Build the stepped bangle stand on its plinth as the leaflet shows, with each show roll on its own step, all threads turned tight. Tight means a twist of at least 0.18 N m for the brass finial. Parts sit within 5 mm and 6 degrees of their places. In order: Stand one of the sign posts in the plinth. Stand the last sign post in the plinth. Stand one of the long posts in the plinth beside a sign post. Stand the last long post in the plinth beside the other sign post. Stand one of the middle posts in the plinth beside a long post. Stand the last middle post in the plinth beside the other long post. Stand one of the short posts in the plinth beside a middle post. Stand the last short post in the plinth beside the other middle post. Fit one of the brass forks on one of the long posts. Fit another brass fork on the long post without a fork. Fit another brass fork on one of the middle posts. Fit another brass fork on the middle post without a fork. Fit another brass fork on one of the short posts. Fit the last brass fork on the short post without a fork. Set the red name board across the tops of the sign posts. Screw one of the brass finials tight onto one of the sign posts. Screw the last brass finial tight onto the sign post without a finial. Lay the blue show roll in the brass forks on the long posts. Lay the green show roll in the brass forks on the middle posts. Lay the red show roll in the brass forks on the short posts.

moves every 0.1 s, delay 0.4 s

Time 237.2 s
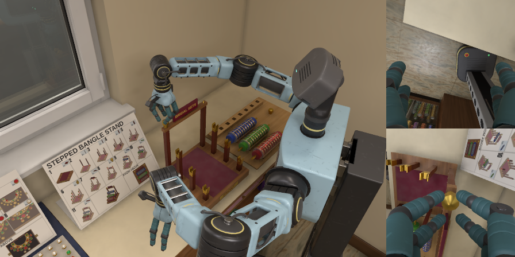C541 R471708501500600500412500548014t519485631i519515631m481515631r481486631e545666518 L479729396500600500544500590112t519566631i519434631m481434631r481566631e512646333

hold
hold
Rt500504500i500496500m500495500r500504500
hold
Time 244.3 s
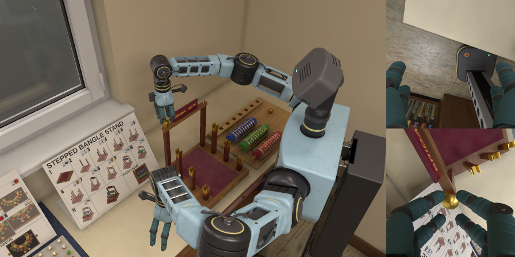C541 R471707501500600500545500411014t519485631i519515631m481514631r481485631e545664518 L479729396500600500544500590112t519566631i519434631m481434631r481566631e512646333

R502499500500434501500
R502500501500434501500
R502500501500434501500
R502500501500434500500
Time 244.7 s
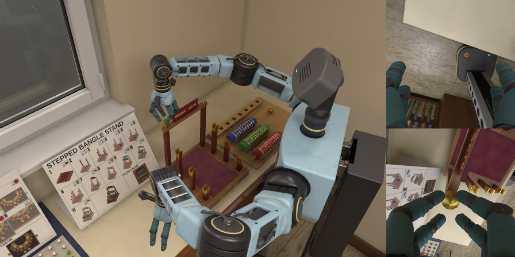C541 R471707501501600500595499468014t519485631i519515631m481514631r481485631e545665517 L479729396500600500544500590112t519566631i519434631m481434631r481566631e512646333

R502499500500434500500
R502499500499434500500
R502499500499434501500
R502499501499434501500
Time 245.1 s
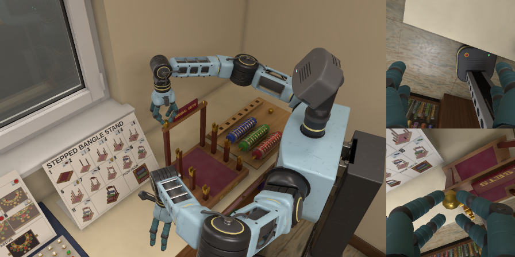C541 R471708501501600500590500543014t519485631i519515631m481514631r481485631e545665518 L479729396500600500544500590112t519566631i519434631m481434631r481566631e512646333

R502500501500434501500
R502500501500433500500
R502500501500433500500
R502499500500434500500
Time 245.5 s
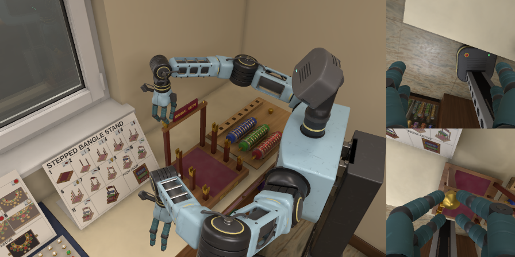C541 R471707501501600500535500594014t519485631i519515631m481514631r481485631e545666518 L479729396500600500544500590112t519566631i519434631m481434631r481566631e512646333

R502499500500434500500
R502501500500437500500
R502509501499455500500
R502517501499476500500
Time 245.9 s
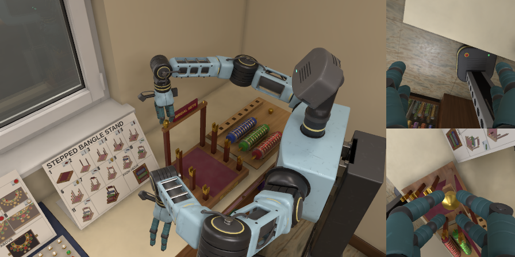C541 R471708501500600500459500591014t519485631i519515631m481514631r481485631e545666518 L479729396500600500544500590112t519566631i519434631m481434631r481566631e512646333

R502516501
hold
hold
hold
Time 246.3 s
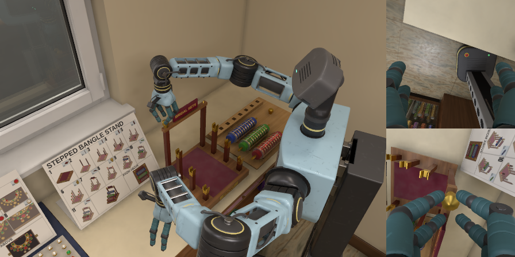C541 R471708501500600500410500543014t519485631i519515631m481514631r481485631e545667518 L479729396500600500544500590112t519566631i519434631m481434631r481566631e512646333

R503500500
hold
hold
hold
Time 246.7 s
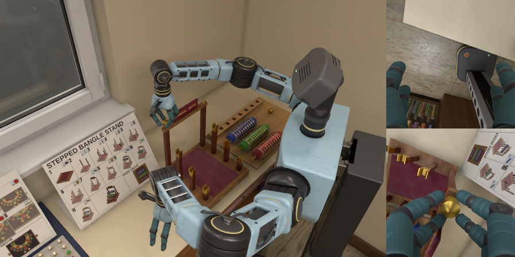C541 R471712501500600500407501536014t519485631i519515631m481514631r481485631e545669519 L479729396500600500544500590112t519566631i519434631m481434631r481566631e512646333

Rt500505500i500495500m500496500r500505500
hold
Rt500505500i500495500m500496500r500505500
Rt500505500i500495500m500496500r500505500
Rt500505500i500495500m500496500r500505500
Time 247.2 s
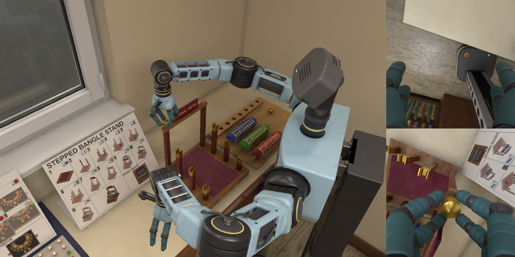C541 R471713501500600500407501536014t519485631i519515631m481514631r481485631e545669519 L479729396500600500544500590112t519566631i519434631m481434631r481566631e512646333

Rt500501500i500494500m500501500r500500499
Rt500502499i500496498m500497499r500504498
Rt500505497i500492496m500491496r500509496
Rt500507496i500490494m500488495r500512495
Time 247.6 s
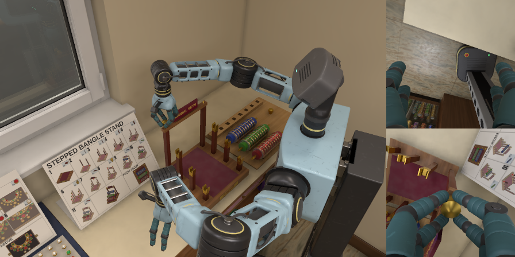C541 R471712501500600500407501536002t519491631i519510631m481511631r481490631e545669519 L479729396500600500544500590112t519566631i519434631m481434631r481566631e512646333

Rt500505498i500492496m500491496r500510496
R502499501500511500500t500505498i500492496
R502499501500532500500m500493497
R502499500501551500500i500491496r500509496
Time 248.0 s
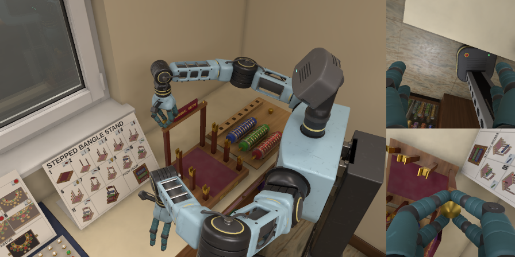C541 R471713501500600500407501536000t519493631i519507631m481509631r481492631e545669519 L479729396500600500544500590112t519566631i519434631m481434631r481566631e512646333

R502499500501561500500t500506498m500492497r500509496
R502499500500565500500t499507497i500489495m500490496r500510495
R502499501500566500500i500488494m500489495r500511495
R502499501500566500500
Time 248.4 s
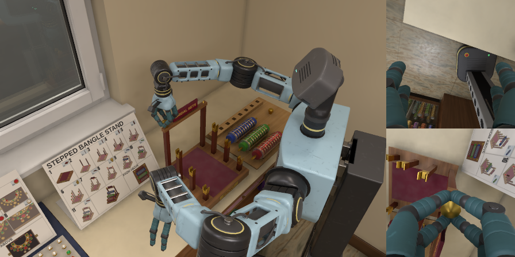C541 R471713501501600500416501554000t519494630i519507631m481507630r481493630e545669519 L479729396500600500544500590112t519566631i519434631m481434631r481566631e512646333

R502499501501566500500t500507497
R502499500501566500500
R502498500500567500500
R502498500500567500500r500511495e500496498
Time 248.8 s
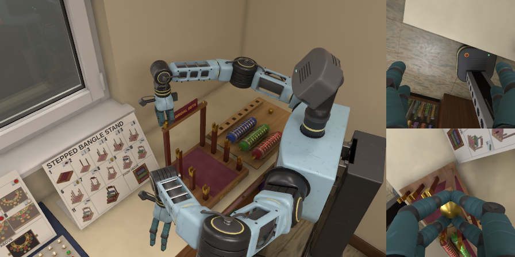C541 R471713501501600500476501597000t519494630i519506630m481507630r481494630e545669519 L479729396500600500544500590112t519566631i519434631m481434631r481566631e512646333

R502499501500566500500
R502498501501566500500
R503498500501566500500
R503499500501566500500
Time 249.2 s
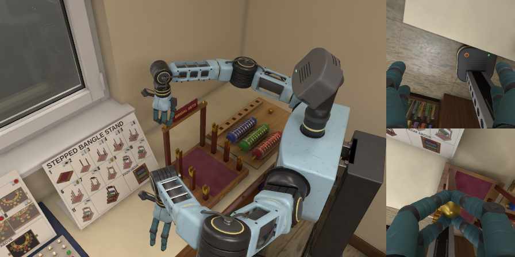C541 R471713501501600500550500586000t519494630i519506630m481507630r481494630e545668519 L479729396500600500544500590112t519566631i519434631m481434631r481566631e512646333

R503499500500566500500
R502499500500567500500
R502499501500567500500
R502499501500567500500
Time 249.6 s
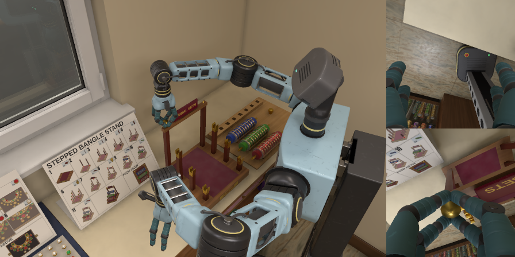C541 R471713501501600500596499527000t519494630i519506630m481507630r481494630e545667519 L479729396500600500544500590112t519566631i519434631m481434631r481566631e512646333

R502499500500566500500
R502499500500566500500
R502499500500566500500
R502499500500566500500
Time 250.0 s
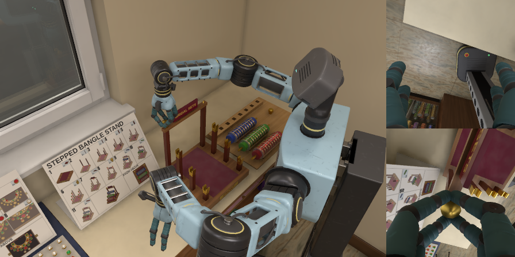C541 R471713501500600500588500452000t519494630i519506630m481507630r481494630e545667519 L479729396500600500544500590112t519566631i519434631m481434631r481566631e512646333

R502498500500566500500
R502498501500566500500
R502498501500567500500
R502499501500567500500
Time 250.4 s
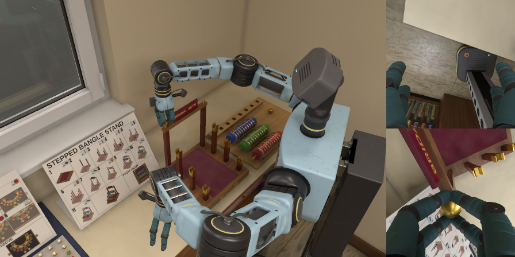C541 R471713501500600500529500404000t519494630i519506630m481507630r481494630e545667519 L479729396500600500544500590112t519566631i519434631m481434631r481566631e512646333

R503499500500566500500
R503499500500555500500
R503498500500534500500
hold
